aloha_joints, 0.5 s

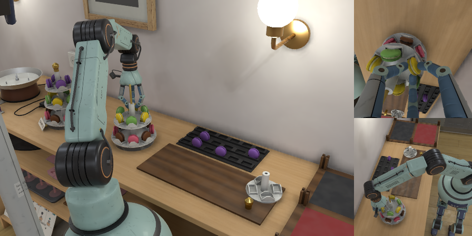R joints 60 37 75 7 69 47, 271 -495 991, -7 7 -99, -34 -94 -5, 23, tips 0 -20 146, 17 10 147, -17 9 146. Torso joints 263. Base. Camera -681 469 1656, 53 -70 -48, -80 -59 -1
[1.052, 0.652, 1.304, 0.115, 1.213, 0.812, 0.16, 0.000, -0.020, 0.146, 0.017, 0.010, 0.147, -0.017, 0.009, 0.146, 0.263, 0.000, 0.000, 0.000]

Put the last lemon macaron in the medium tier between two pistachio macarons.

[1.052, 0.650, 1.302, 0.115, 1.217, 0.812, 0.22, 0.000, -0.024, 0.146, 0.021, 0.012, 0.147, -0.020, 0.011, 0.146, 0.263, 0.000, 0.000, 0.000]
